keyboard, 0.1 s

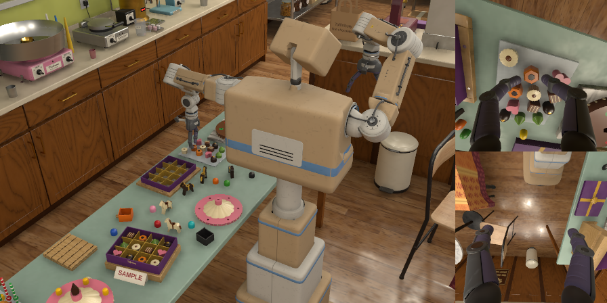R 525 871 1787, 0 100 0, -85 0 52, 126, tips 0 -74 146, 0 74 147. L -199 1253 2058, 0 100 0, 23 0 97, 35, tips 0 26 146, 0 -25 146. Base. Camera 1298, -1 54 84, 100 3 0

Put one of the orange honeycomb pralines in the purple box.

L> f3 x1
